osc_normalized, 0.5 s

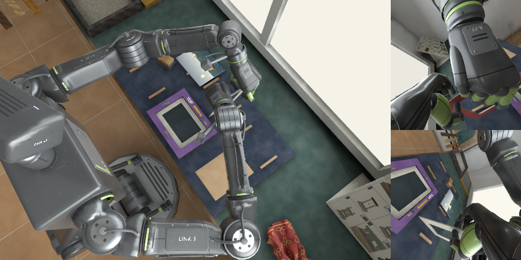R 528 -59 192, 49 2 -87, -1 100 1, 0, tips 18 36 107, 20 50 105, 6 46 65, -10 43 56, -22 42 51. L 595 -71 197, 3 3 -100, -6 100 3, 11, tips 17 -29 105, 18 -65 107, 6 -44 74, -10 -40 66, -22 -39 59. Base. Camera 238 -318 1042, 17 25 -95, 81 -58 -1

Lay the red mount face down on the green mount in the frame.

[0.000, 0.000, 0.000, 0.000, 0.000, 0.000, 1.00, 0.000, 0.000, 0.000, 0.000, 0.000, 0.000, 0.000, 0.000, 0.000, 0.000, 0.000, 0.000, 0.000, 0.000, 0.000, -0.003, 0.001, -0.001, 0.000, 0.000, 0.000, 0.89, 0.000, -0.025, 0.000, 0.003, 0.041, 0.000, 0.000, 0.001, -0.001, 0.000, 0.000, 0.000, 0.000, 0.000, 0.000, 0.000, 0.000, 0.000]
